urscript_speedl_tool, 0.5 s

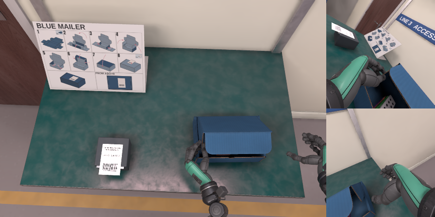R 448 884 254, -50 67 56, 73 -2 68, 71, tips 15 5 124, 21 92 126, 4 89 126, -12 91 122, -27 90 109. L 133 937 270, 30 17 94, 95 1 -31, 0, tips 18 -42 124, 25 -55 125, 5 -54 122, -12 -49 119, -28 -55 109. Base. Camera 1848, 0 91 40, 100 0 0

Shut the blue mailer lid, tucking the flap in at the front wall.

speedl(in_tool([0.162, -0.058, 0.027, 0.55, -0.83, -0.66]), a=5) # right
rq_move(29) # right
set_thumb([0.000, -0.004, 0.000]) # right
set_index([0.000, 0.000, 0.000]) # right
set_middle([0.000, 0.003, 0.000]) # right
set_ring([0.000, 0.000, 0.000]) # right
set_little([-0.001, 0.007, -0.003]) # right
speedl(in_tool([0.001, 0.000, -0.001, 0.00, 0.00, 0.00]), a=5) # left
rq_move(255) # left
set_thumb([0.000, 0.000, 0.000]) # left
set_index([-0.001, 0.009, -0.005]) # left
set_middle([0.000, 0.000, 0.000]) # left
set_ring([0.000, 0.000, 0.000]) # left
set_little([0.000, 0.000, 0.000]) # left
set_base([0.000, 0.000, 0.000])
